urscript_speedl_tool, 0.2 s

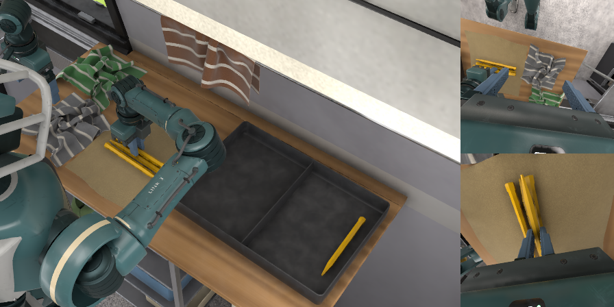R -238 1253 1037, 0 100 0, 61 0 79, 13. L -451 1047 1052, 0 100 0, -80 0 60, 110. Base. Camera 1290, 0 78 63, 100 0 0

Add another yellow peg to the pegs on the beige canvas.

speedl(in_tool([0.001, 0.000, 0.029, 0.00, 0.00, 0.00]), a=5) # right
rq_move(235) # right
speedl(in_tool([0.000, 0.000, 0.000, 0.00, 0.00, 0.00]), a=5) # left
rq_move(0) # left
set_base([0.000, 0.000, 0.00])
